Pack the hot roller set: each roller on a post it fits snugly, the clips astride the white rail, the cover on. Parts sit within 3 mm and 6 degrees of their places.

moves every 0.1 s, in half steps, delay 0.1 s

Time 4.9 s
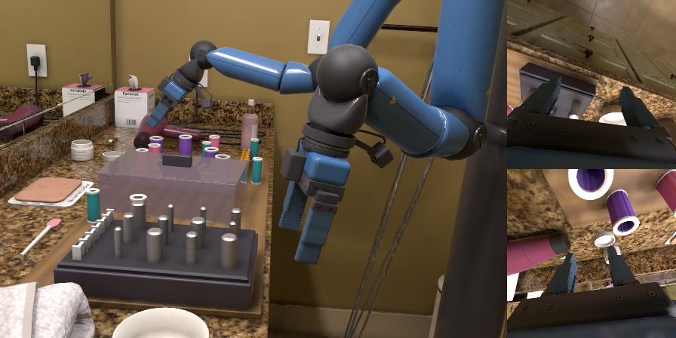C517 R437575591442581505492500400051e549534570 L519574409480598498514500401094e588542460

R512486458
R516484443
R515488438
R510504454
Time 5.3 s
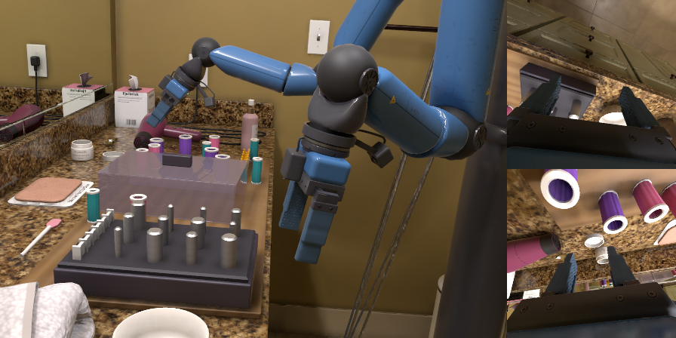C517 R440572580442581505491500400051e552536566 L519574409480598498514500401094e588542460

R504518475
R501516492
R502508499
hold
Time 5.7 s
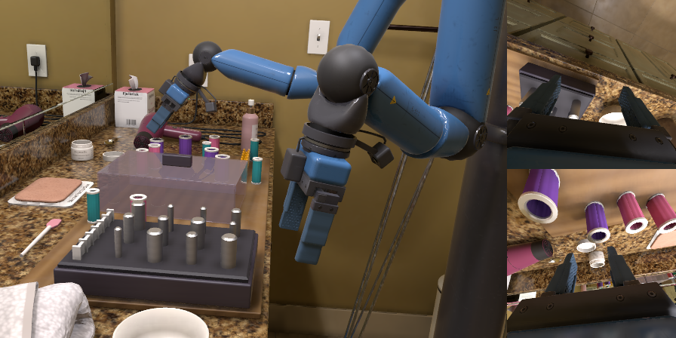C517 R440575576442581505491500400051e554536565 L519574409480598498514500401094e588542460

hold
hold
hold
R504486488501502502497
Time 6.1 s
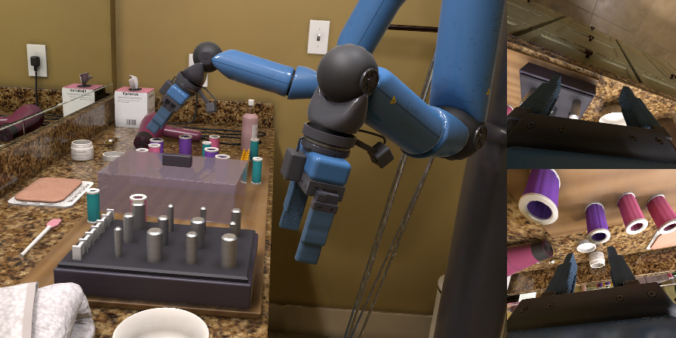C517 R441574576442581505492500400051e554536565 L519574409480598498514500401094e588542460

R506478477
R507494478
R505514487
R503514493
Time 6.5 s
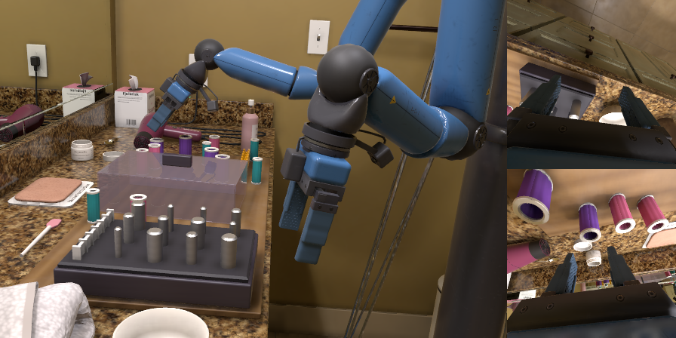C517 R442574572441581506491501400048e555537564 L519574409480598498514500401094e588542460

R499506498
hold
hold
hold
hold
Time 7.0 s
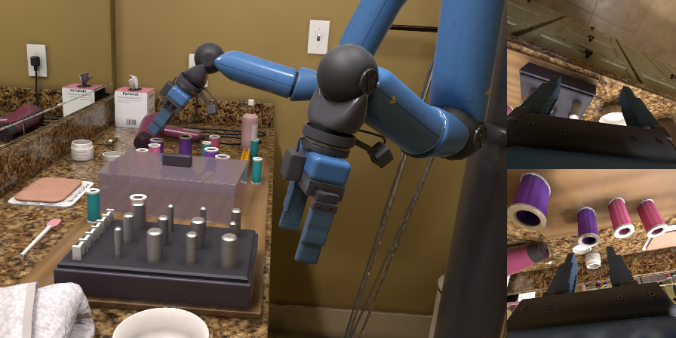C517 R442574572441581506491501400048e555537564 L519574409480598498514500401094e588542460

hold
R500516500498500501500
R500532500
R501536502
R501534502500498500500
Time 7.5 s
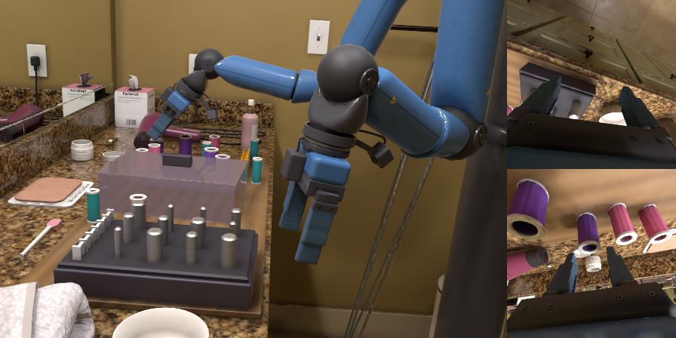C517 R442580572441580505491500400048e556537564 L519574409480598498514500401094e588542460

R502530499
R502522499
R500512500
hold
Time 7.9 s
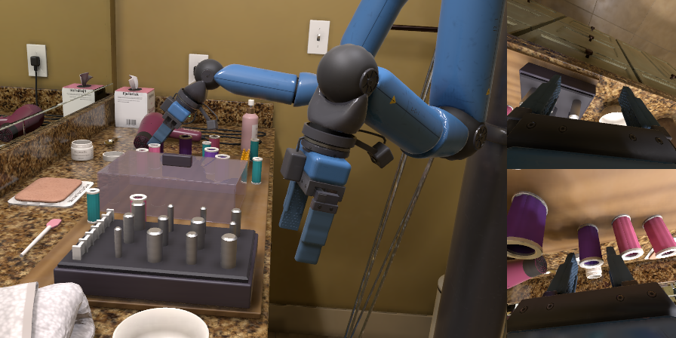C517 R442585572441581505492500400048e556537564 L519574409480598498514500401094e588542460

hold
R500498500500500500481
hold
hold
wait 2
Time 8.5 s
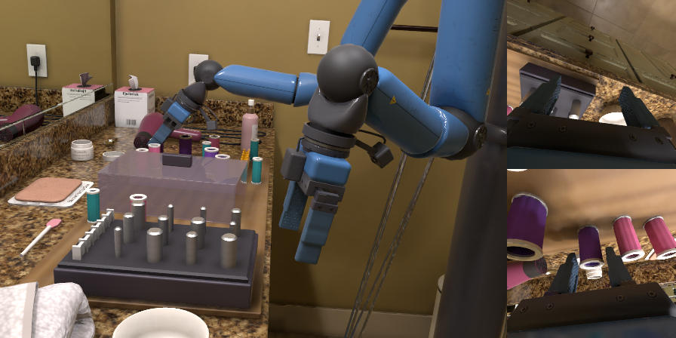C517 R442585572441581505492500400035e556537564 L519574409480598498514500401094e588542460

hold
R502496499
R502470499500498500493
R501440494500494500500
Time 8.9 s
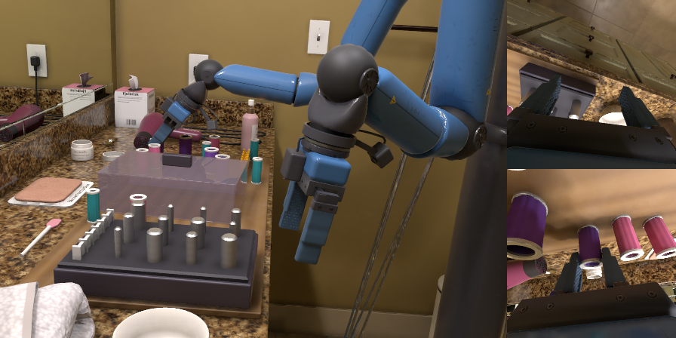C517 R442582572441581504492500400035e556537564 L519574409481598498514500401094e588542460

R501416484500490500500
R503406469500488500500
R503410449500486500500
R505422431500484500500
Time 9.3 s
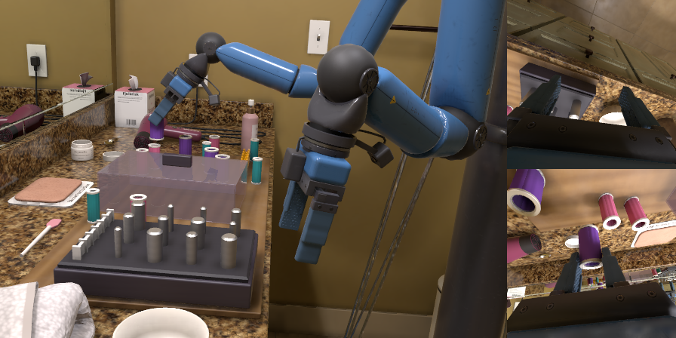C517 R442563565441580499501500400035e554536563 L519574409480598498514500401094e588542460

R507442415499484498500
R510460403499482498500
R510478395500482500500
R512490394500480500500
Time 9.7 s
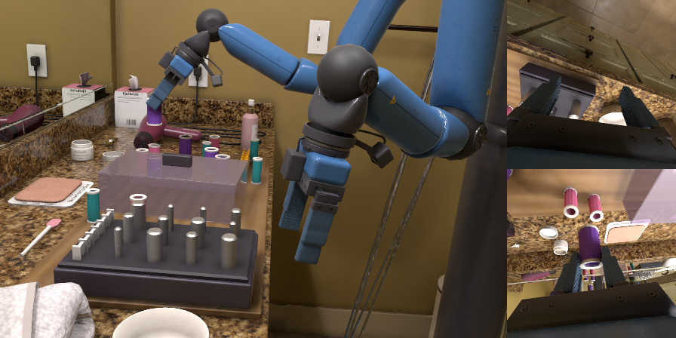C517 R444554544442581492514500401035e553536558 L519574409481598498514500401094e588542460

R513496393500480500500
R513498393500480500500
R513500393500478500500
R513500393500478500500
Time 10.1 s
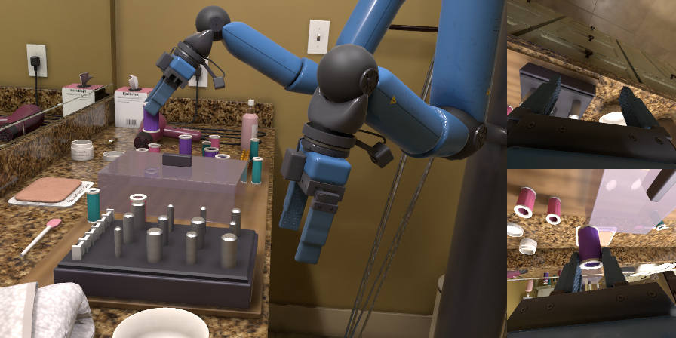C517 R447554521444581483529500404035e552535551 L519574409480598498514500401094e588542460

R513500393500480500500
R513498393498480501500
R513498393497478500500
R515498395499478498500
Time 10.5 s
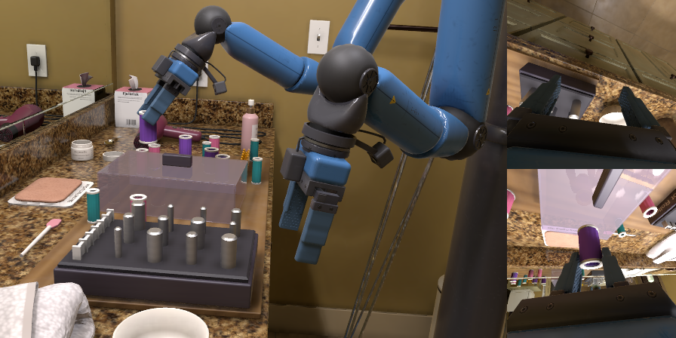C517 R450554497447581474544500410035e549532544 L519574409480598498514500401094e588542460

R515500395500480500500
R515500395500480500500
R515498395500480500500
R513498393498482501500
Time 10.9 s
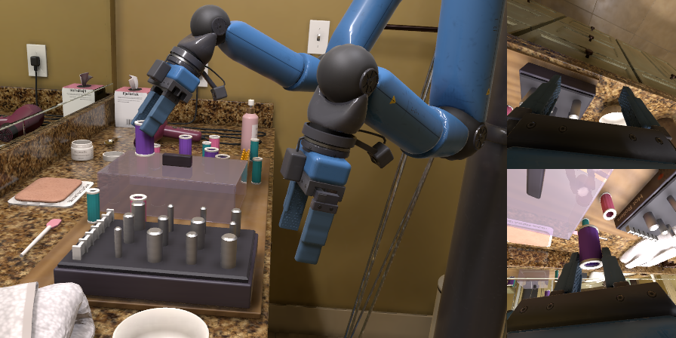C517 R453554474452581467557500418035e546528535 L519574409480598498514500401094e588542460

R513500393498484501500
R515500395500484500500
R514504398500484500500
R514508400500486500500
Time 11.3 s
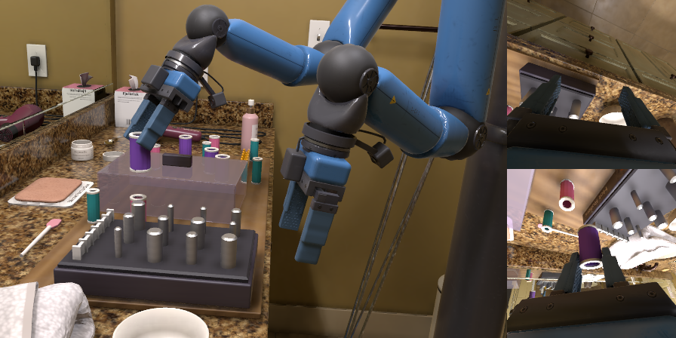C517 R456554450456581461567500425035e542521524 L519574409480598498514500401094e588542460

R511518422500490500500
R508524448500494500500
R503516476
R501504494497498500500
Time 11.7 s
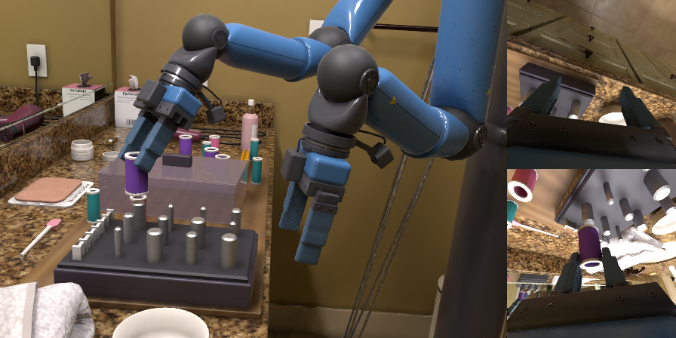C517 R457558437458581459570501429035e540515517 L519574409480598498514500401094e588542460

hold
R500498503500500500500
hold
R502502499
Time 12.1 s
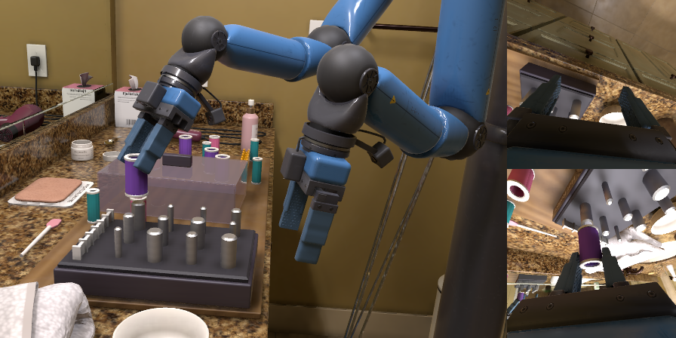C517 R457558438459581458571500429035e540515517 L519574409480598498514500401094e588542460

R503512500
R503522505
R503530505
R502536503
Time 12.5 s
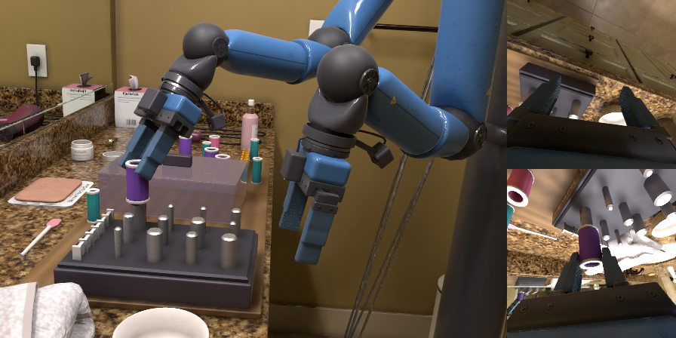C517 R458563438459581459571500429035e541516517 L519574409480598498514500401094e588542460

R500538500
R500538500
R500532500
R501526502502500499510
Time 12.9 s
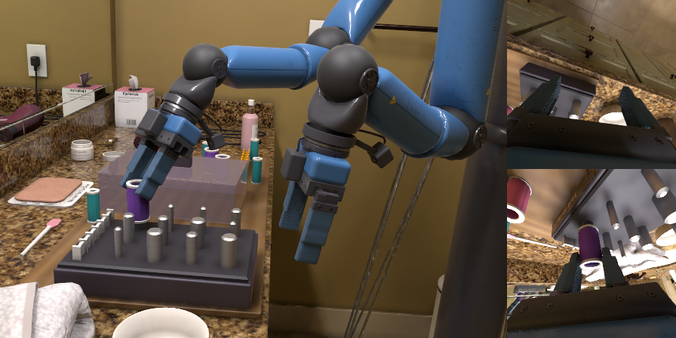C517 R458571438459581459571500429035e540515517 L519574409480598498514500401094e588542460

R501514502500500500508
hold
hold
hold
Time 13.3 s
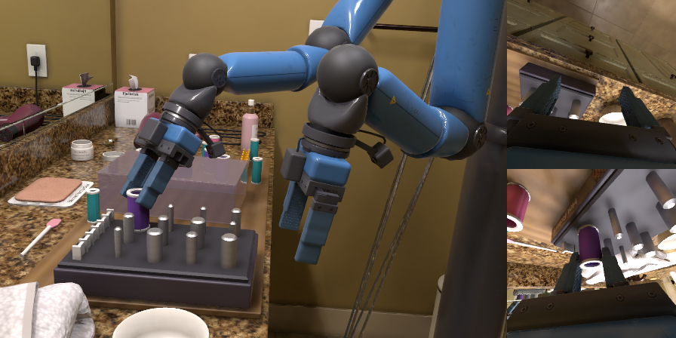C517 R458573438458581458571500429043e540515517 L519574409480598498514500401094e588542460

hold
R500496500
R500470500
R501446504
R500444532500504500500
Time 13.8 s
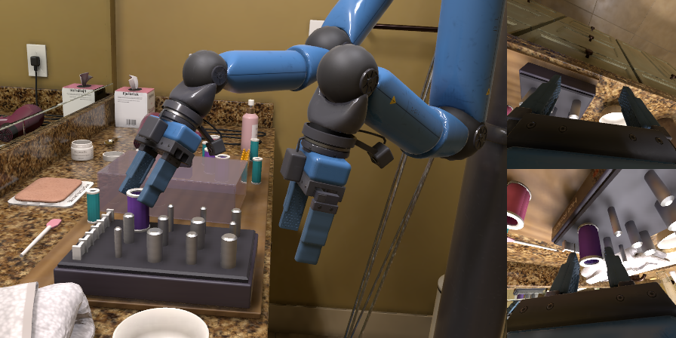C517 R458568438458581458571500429043e541516518 L519574409481598498514500401094e588542460

R500456563500506500508
R498474589500506500500
R497490604500508500500
R499500610500510500500
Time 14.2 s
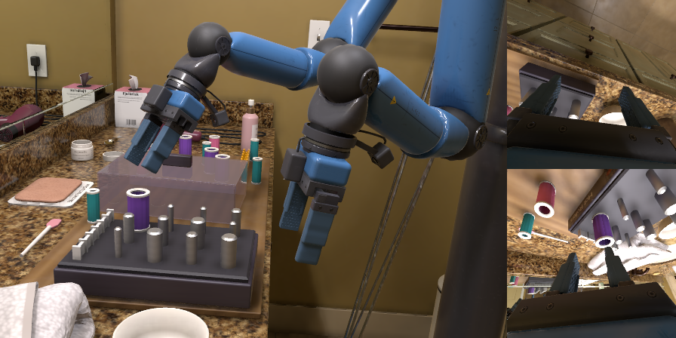C517 R458560453457581460568500426045e545525528 L519574409480598498514500401094e588542460

R499504610500512500500
R501508609502512499500
R501510609502512499500
R499510610500512500500
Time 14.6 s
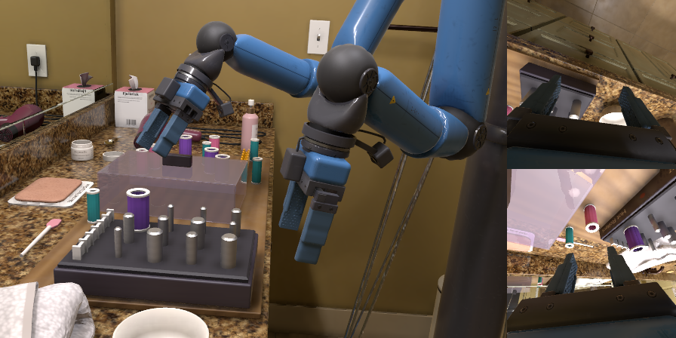C517 R458561477454581464561500421051e552533541 L519574409480598498514500401094e588542460

R499508610500512500500
R499508610500514500500
R501508609500514500500
R501510609500514500500
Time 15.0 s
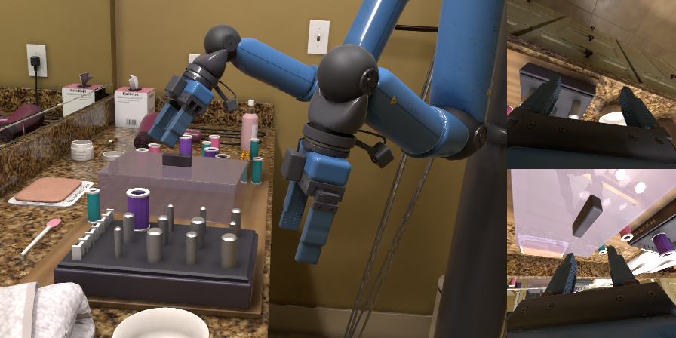C517 R458563502451581468553499415051e559537551 L519574409480598498514500401094e588542460

R501510609501514502500
R499508608501512502500
R499506608500514500500
R501508609502514499500
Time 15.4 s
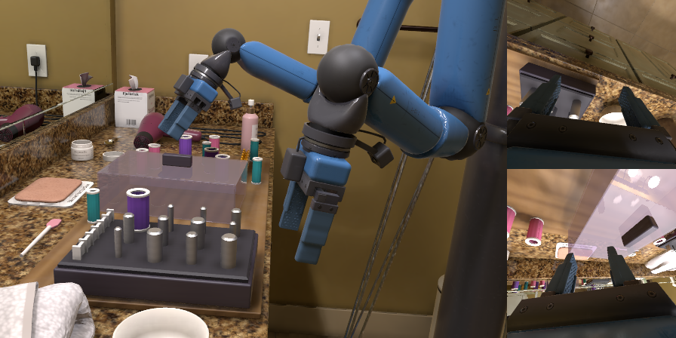C517 R458565526447581473545500411051e565540558 L519574409480598498514500401094e588542460

R501510609502512499500
R501508609500512500500
R501506609500512500500
R502510608500512500500
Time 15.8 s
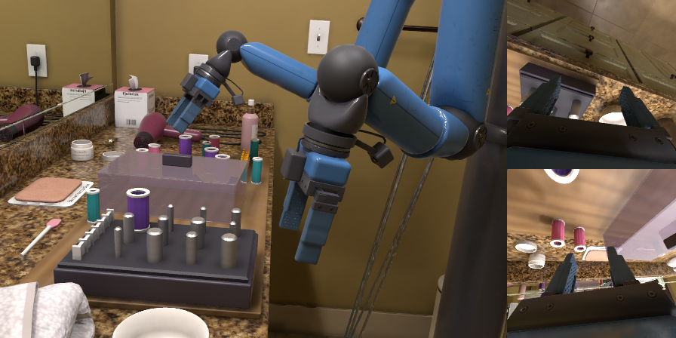C517 R458567550445581478536499407051e568540562 L519574409480598498514500401094e588542460

R502512608503512500500
R501514607503510500500
R499516603500508500500
R501524582500506500500
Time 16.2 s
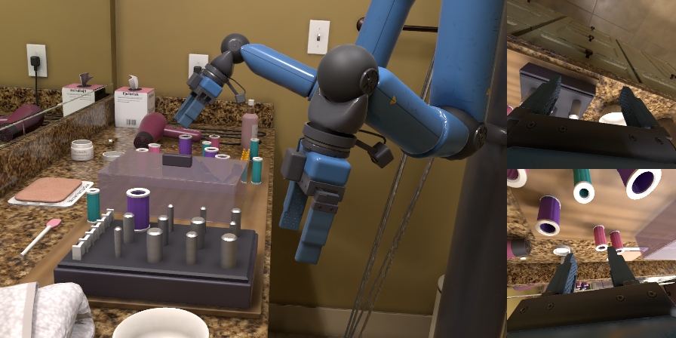C517 R459569573444581483529500404051e567540567 L519574409480598498514500401094e588542460

R501528558500506500500
R501518529
hold
hold
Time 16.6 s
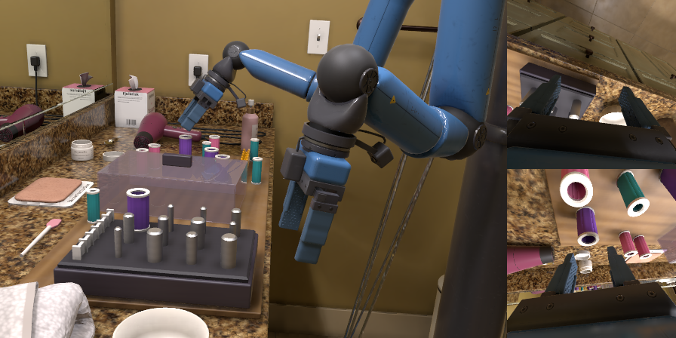C517 R459574584443581484526499403051e567540569 L519574409480598498514500401094e588542460

R500500497
hold
R500510500
R500526500502500499500
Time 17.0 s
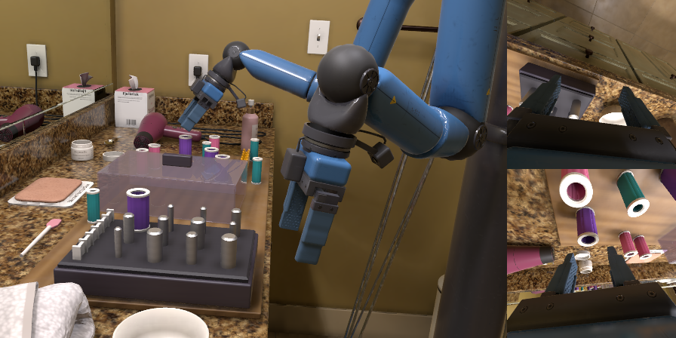C517 R459574584443581485526500403051e567540568 L519574409480598498514500401094e588542460

R500536500
R500536500
R500532500
R501526502
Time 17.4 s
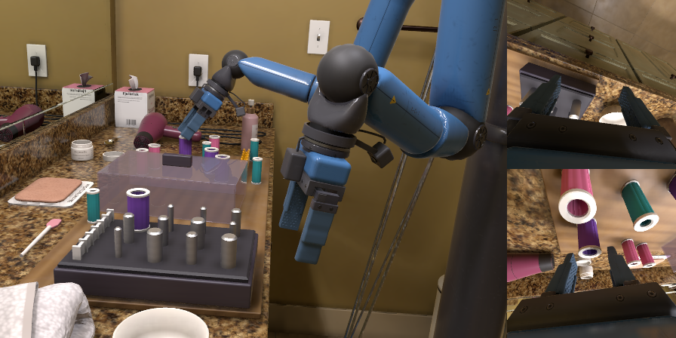C517 R459582584444581485526500403051e568540568 L519574409480598498514500401094e588542460

R503518500
R502508499
hold
hold
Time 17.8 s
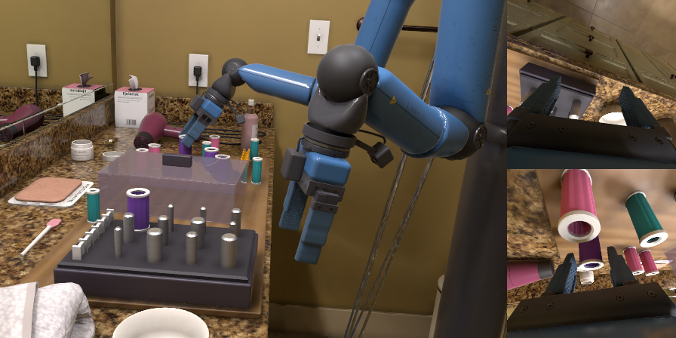C517 R459585584444581485526500403051e568540568 L519574409480598498514500401094e588542460

R500500500500500500478
hold
hold
hold
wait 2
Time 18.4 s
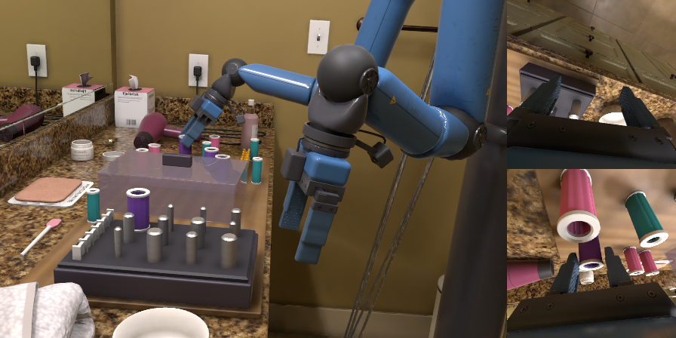C517 R459585584444581485526500403035e568540568 L519574409480598498514500401094e588542460

hold
R500498500501500502492
R502482499501498502500
R501454494500494500500
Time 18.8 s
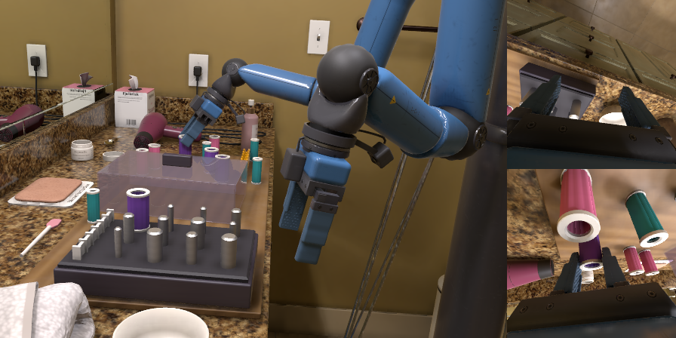C517 R459584584443581485526501404035e568540568 L519574409480598498514500401094e588542460

R503428483499492498500
R504414463500488500500
R508418441500484500500
R510434420500482500500
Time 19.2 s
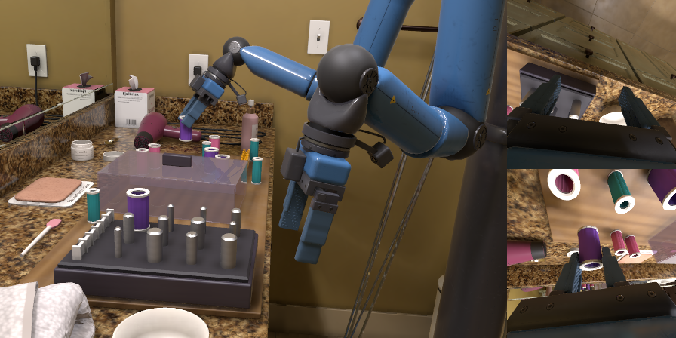C517 R460567576445581480535501406035e567540567 L519574409480598498514500401094e588542460

R513452406498480501500
R514468398497478500500
R516478394499478498500
R515488392500478500500
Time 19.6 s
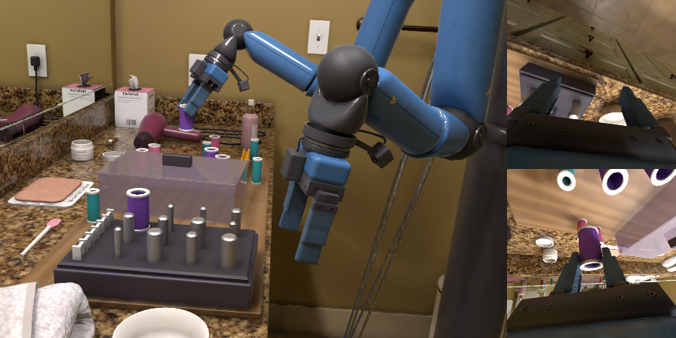C517 R463559554449581472549500413035e567540564 L519574409480598498514500401094e588542460

R516492394498476501500
R518492393497476500500
R518492393500476500500
R516492394500474500500
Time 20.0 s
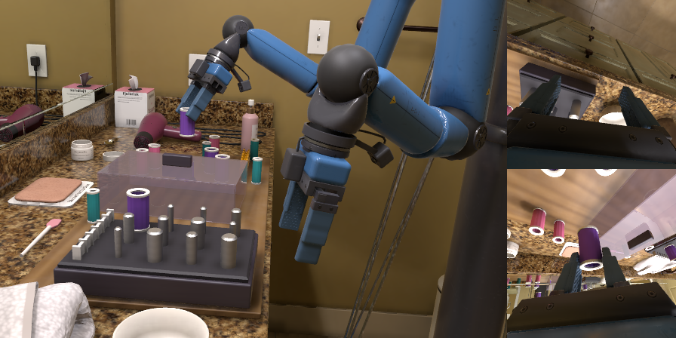C517 R466557530454581463563501423035e567540560 L519574409480598498514500401094e588542460

R516492394500474500500
R516492394500474500500
R518492393497474500500
R516492394497474500500
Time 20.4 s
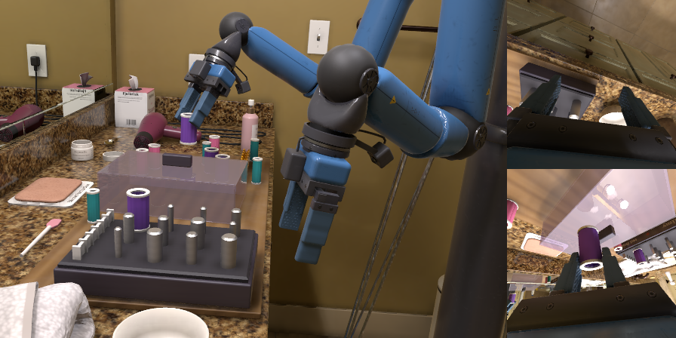C517 R470556507463581455577500437035e563539554 L519574409480598498514500401094e588542460

R517492395500476500500
R519490394500476500500
R519490394500474500500
R517492395500474500500
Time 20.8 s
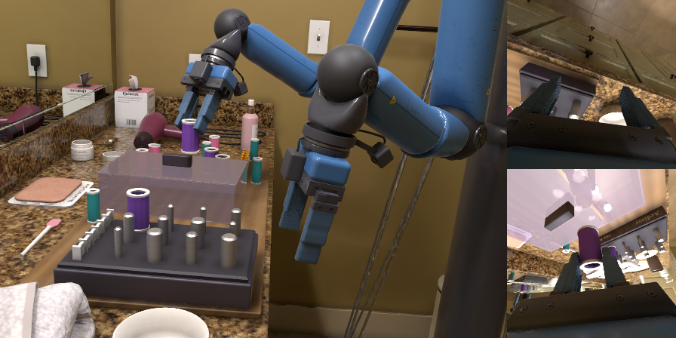C517 R474554483472581449588500452035e557536546 L519574409480598498514500401094e588542460

R517492395498476501500
R517492395497478500500
R517490395499478498500
R517490395500478500500
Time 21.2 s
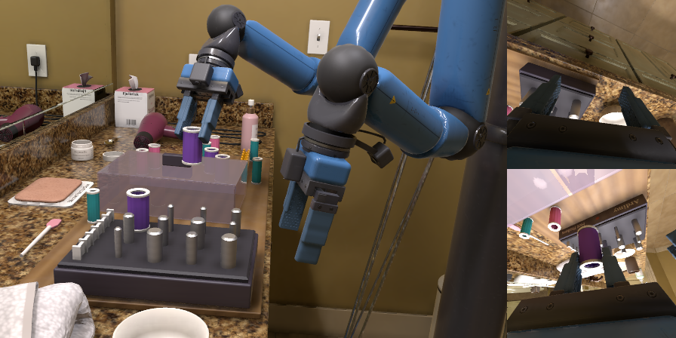C517 R477552460482581444595500469035e550531536 L519574409480598497514500401094e588542460

R517492395500480500500
R517496395500482500500
R518500397498482501500
R517508398498484501500
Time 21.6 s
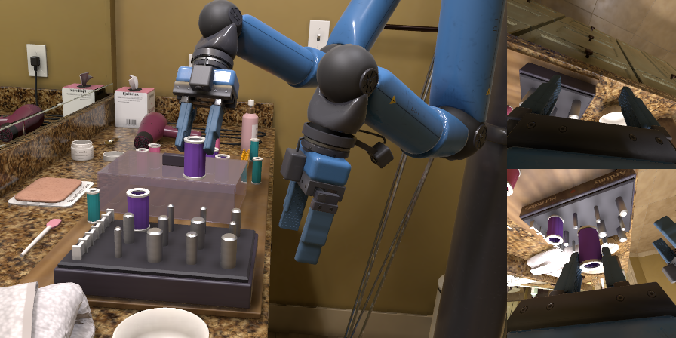C517 R481552437490581442599500483035e545522523 L519574409480598498514500401094e588542460

R515520416500486500500
R510534444500490500500
R503532473
R500516493498498501500
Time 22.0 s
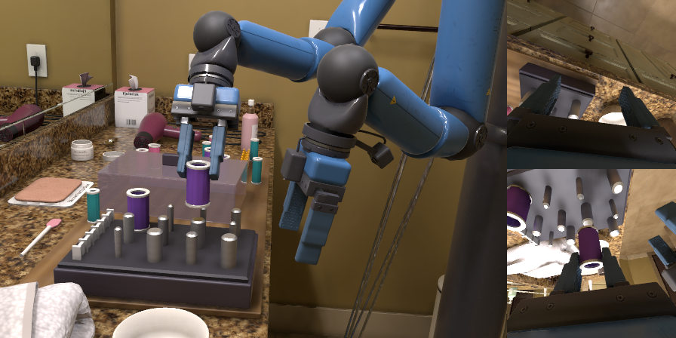C517 R484558423495581442600500491035e542515515 L519574409480598498514500401094e588542460

hold
hold
hold
R501512504
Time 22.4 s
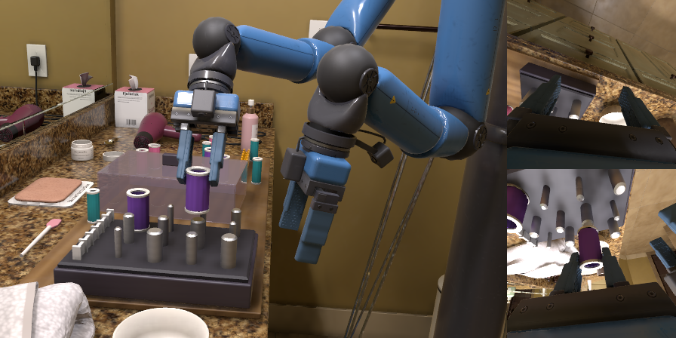C517 R484558423495581441600500491035e542515515 L519574409480598498514500401094e588542460

R502526506
R501532504499500498500
R500534503
R500538503
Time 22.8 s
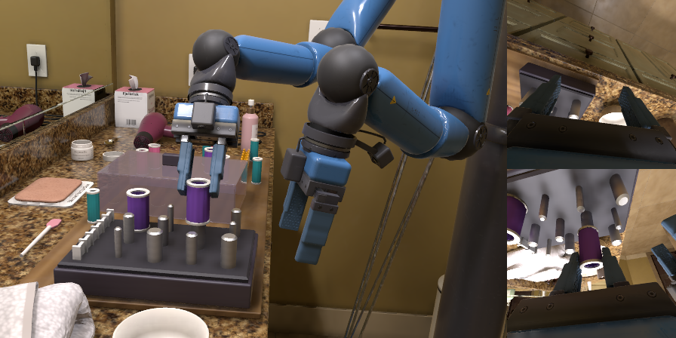C517 R484565424496580441600499491035e542516516 L519574409480598498514500401094e588542460

R501540502
R500536503
R500528503503500500510
R500516503503500500507
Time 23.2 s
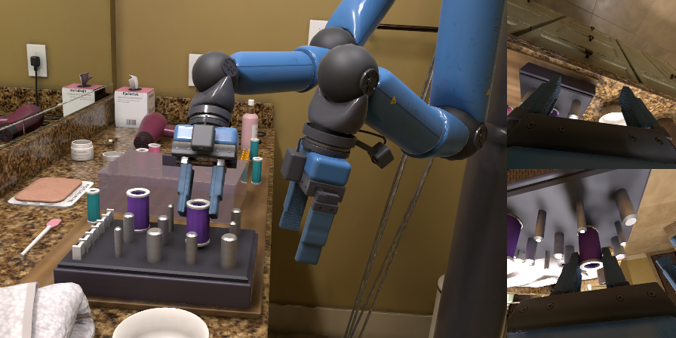C517 R484572424496580441600499492035e542515515 L519574409480598498514500401094e588542460

hold
hold
R500494503
R500470500
